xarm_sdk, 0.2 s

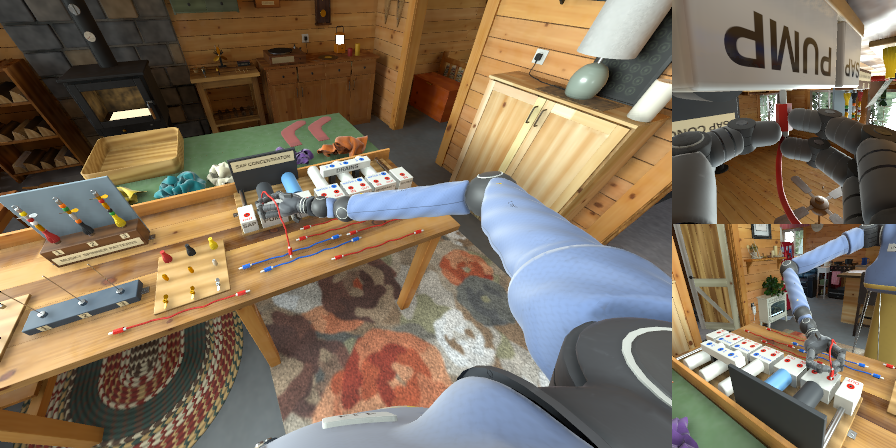R 923 64 115, 55 81 -19, -81 57 9, 2, tips 0 -14 159, 15 13 161, -15 8 159. Base. Head -16 46. Camera 116 -11 761, 67 -20 -71, -28 -96 1
arm.set_servo_cartesian([922.9, 63.9, 114.9, 155.5, 78.1, -149.1])
arm.set_gripper_position(10)
arm.move_thumb(0.0, -14.0, 159.5)
arm.move_index(15.2, 13.0, 161.4)
arm.move_middle(-15.2, 7.6, 159.2)
base.move(0.0, 0.0, 0.0)
head.move(-16.0, 45.9)

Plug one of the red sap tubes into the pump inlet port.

arm.set_servo_cartesian([922.3, 62.5, 114.7, 156.0, 77.7, -148.6])
arm.set_gripper_position(0)
arm.move_thumb(0.0, 7.5, 143.8)
arm.move_index(15.2, -9.0, 148.5)
arm.move_middle(-15.2, -7.1, 149.3)
base.move(0.1, 0.1, 0.0)
